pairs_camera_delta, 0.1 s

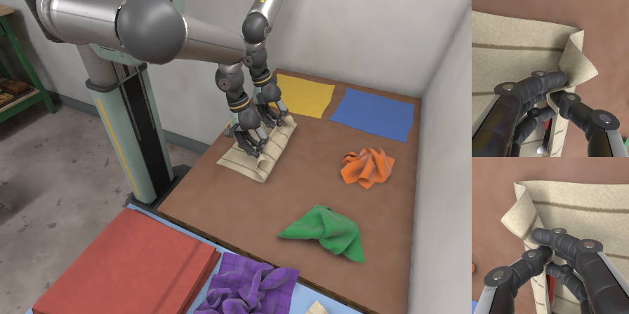R 63 -23 849, 34 78 52, -82 -2 57, 0, tips 0 -6 145, 23 -10 141, 0 9 149, -23 -2 144. L 136 -118 946, 35 77 53, 82 2 -57, 0, tips 0 9 145, 23 7 141, 0 -8 148, -23 2 144. Base. Camera 1429, -2 -71 -70

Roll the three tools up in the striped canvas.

R: position x=-2 y=+0 z=+1 rotation rx=+0.0 ry=+0.0 rz=+0.1 grip=+1 thumb thumb_x=+0 thumb_y=+20 thumb_z=-12 index index_x=+0 index_y=-1 index_z=-1 middle middle_x=+0 middle_y=-19 middle_z=-8 ring ring_x=+0 ring_y=-5 ring_z=-3 | L: position x=-1 y=+0 z=+2 rotation rx=-0.1 ry=+0.2 rz=-0.3 grip=+1 thumb thumb_x=+0 thumb_y=-19 thumb_z=-10 index index_x=+0 index_y=+1 index_z=+0 middle middle_x=+0 middle_y=+15 middle_z=-6 ring ring_x=+0 ring_y=+4 ring_z=-3 | base forward=+0 left=+0 turn_left=+0.0
